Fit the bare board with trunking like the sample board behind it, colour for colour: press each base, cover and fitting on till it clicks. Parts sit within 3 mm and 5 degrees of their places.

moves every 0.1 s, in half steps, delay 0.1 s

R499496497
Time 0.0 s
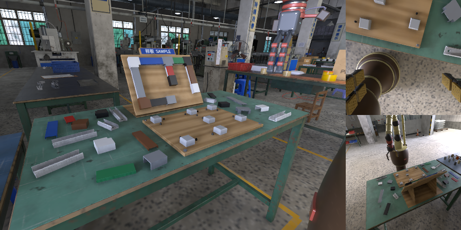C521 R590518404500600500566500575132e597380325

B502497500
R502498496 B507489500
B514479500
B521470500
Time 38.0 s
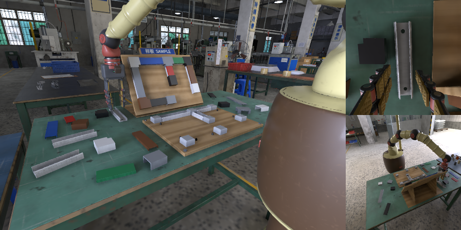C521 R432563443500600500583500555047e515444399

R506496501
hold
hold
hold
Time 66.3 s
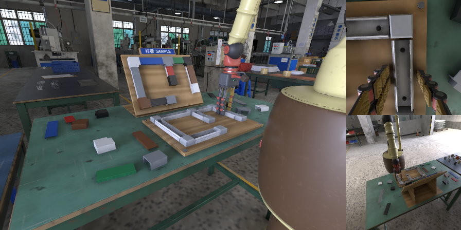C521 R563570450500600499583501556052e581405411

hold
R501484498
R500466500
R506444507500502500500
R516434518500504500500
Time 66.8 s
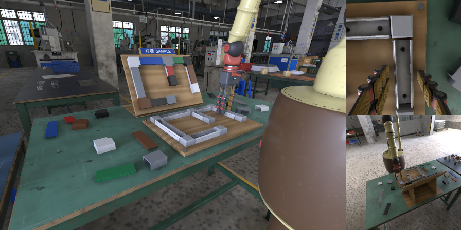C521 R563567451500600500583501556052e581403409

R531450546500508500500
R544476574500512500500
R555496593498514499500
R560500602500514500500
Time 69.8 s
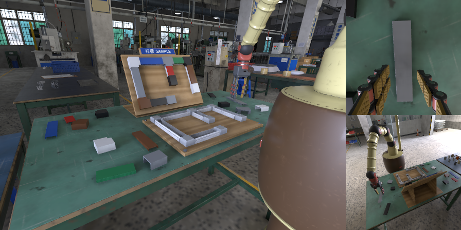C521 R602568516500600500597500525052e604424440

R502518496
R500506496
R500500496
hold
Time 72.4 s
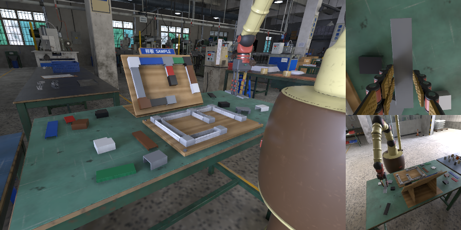C521 R590557492500600501595499531034e599408425

R418496401499492502500
R416496402497492501500
R413496403497492501500
R412498405499492502500
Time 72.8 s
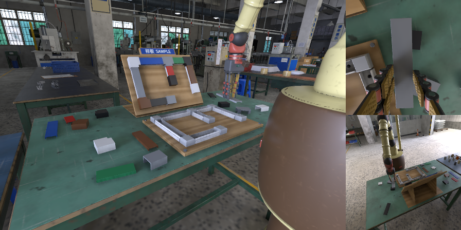C521 R572557471501600501593499536034e590402414

R411496407499492502500
R411496407497492501500
R409496408499492502500
R409498408498492504500
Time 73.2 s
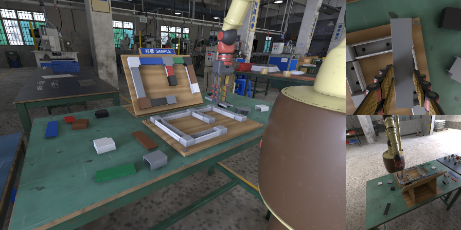C521 R554557452501600501591499541034e580398404

R409496408498492504500
R409498408496492503500
R409498408497494501500
R411498409499494502500
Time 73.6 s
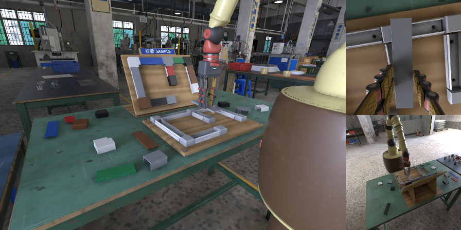C521 R534557432501600501589499546034e570396394

R411498409498492504500
R411500409496492503500
R410506411496492503500
R411514413496492503500
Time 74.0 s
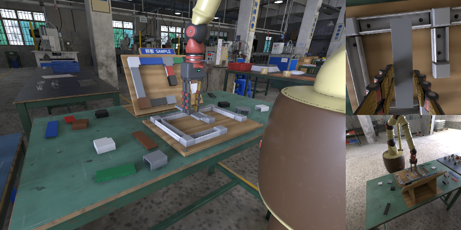C521 R515557413501600501586499551034e560397384

R420516422498494504500
R434514433498494504500
R459508456
R479504479
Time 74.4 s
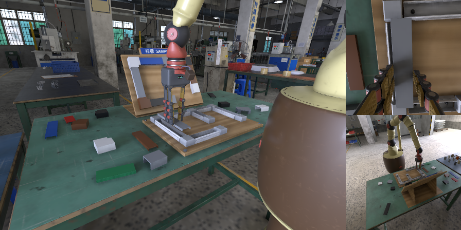C521 R499561397500600501583499555034e549401376

hold
hold
R500496500500500500500
hold
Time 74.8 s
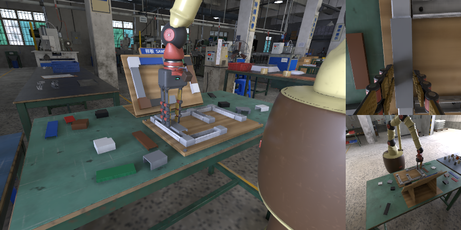C521 R497561396499600500583500555034e548402375

hold
hold
hold
R505496503
R505496504
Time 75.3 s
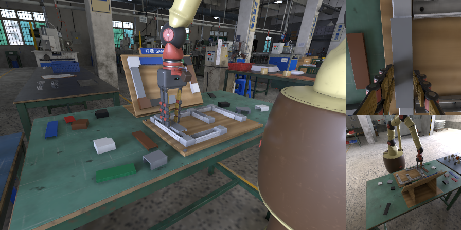C521 R497561396500600500583500555034e547402375

hold
hold
hold
R504504500
R506510501
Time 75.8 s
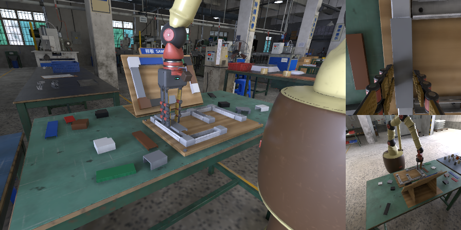C521 R497561396500600500583500555034e547402375

R506516501
R504516502
R503518499
R503516499
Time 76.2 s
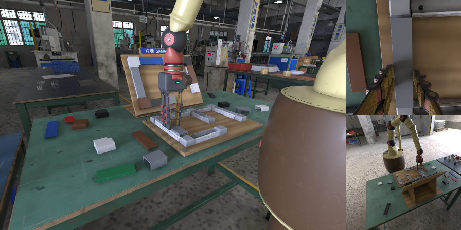C521 R498565396500600500583500555034e546404376

R504514500
R504514500
R504518500
R504520500
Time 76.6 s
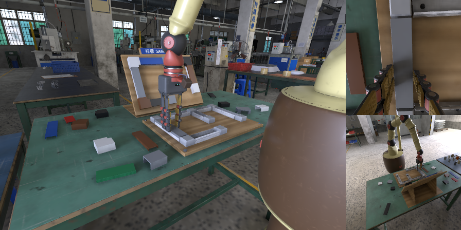C521 R497566396500600500583500556034e544406377

hold
hold
R504510500
R504502500500500500517
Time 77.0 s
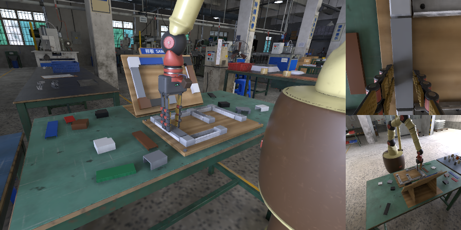C521 R497566396500600500583500556034e544406377

R504500500
hold
hold
hold
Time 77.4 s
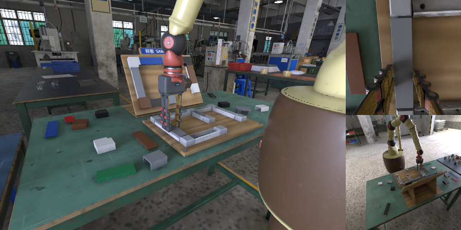C521 R497566396500600500583500556035e545405377

hold
hold
hold
hold
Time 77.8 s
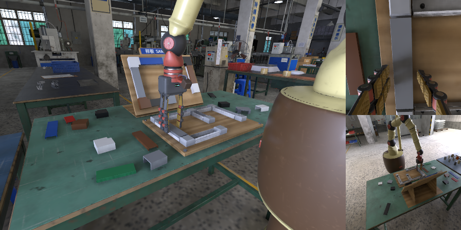C521 R498567396500600500583500556052e544406377

hold
R502486501
R498472499
R486458493
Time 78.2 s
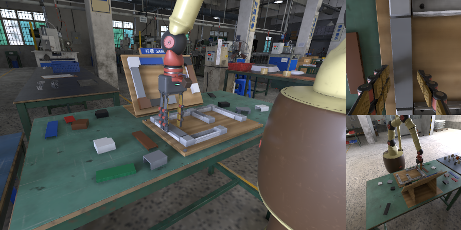C521 R497565396500600500583500556052e545405376

R470454484
R440474472500498500500
R419500461
R414516457498498499500
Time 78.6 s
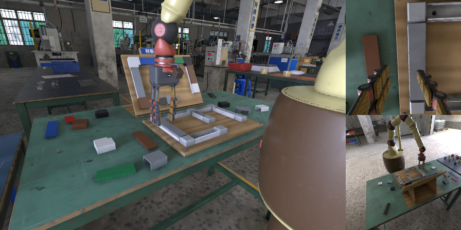C521 R488559392500600500583500556052e545402373

R422514463
R451508477499498502500
R479502488
R495496496
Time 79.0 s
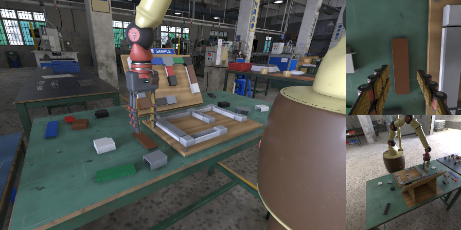C521 R474563385501600500582499557052e535409369

hold
hold
hold
hold
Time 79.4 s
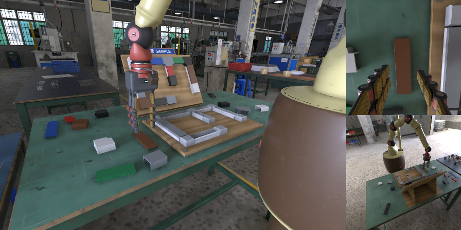C521 R473562385500600500582500557052e535409369

hold
R504508502
R504522502
R502536501
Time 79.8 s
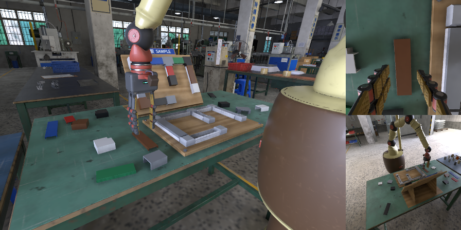C521 R473564385500600500582500557052e534410369

R500538500
R502530501
R504520500
hold
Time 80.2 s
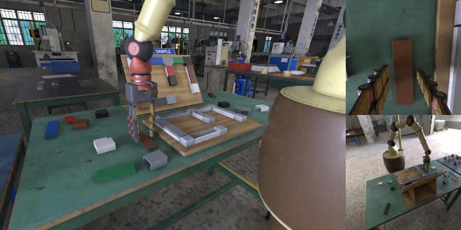C521 R473572385500600500582500557052e530415370

R504500500
hold
R502498501500500500460
R502496501500500500460
R503496499500500500460
